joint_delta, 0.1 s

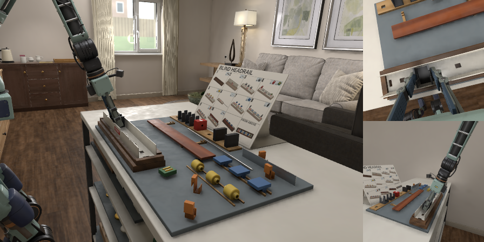R joints 12 26 -18 133 78 14 -92, 429 -187 68, 34 -6 -94, -19 -98 0, 46. Torso joints 394. Base. Camera -3 -1137 371, 60 75 -28, 79 -62 2

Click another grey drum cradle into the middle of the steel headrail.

R497499497500495501506508 B500500500
